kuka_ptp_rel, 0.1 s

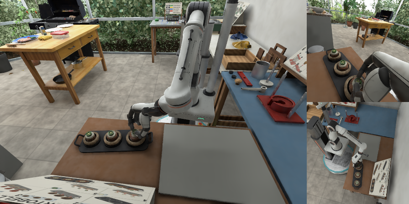R joints 4 5 118 -71 85 132, 503 -215 58, 31 -27 -91, -65 -76 1, 8, tips 24 45 155, 26 84 157, 9 64 89, -14 61 80, -31 59 73. Torso joints 340. Camera 890 -6 580, -75 -22 -63, -25 97 -3

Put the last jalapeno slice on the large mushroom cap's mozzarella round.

PTP_REL {A1 -0.05, A2 0.06, A3 0.07, A4 0.01, A5 -0.08, A6 0.16}
GRIP(9.9)
SET_thumb({thumb_x -0.3, thumb_y -1.4, thumb_z -0.1})
SET_index({index_x -0.2, index_y 0.9, index_z -0.2})
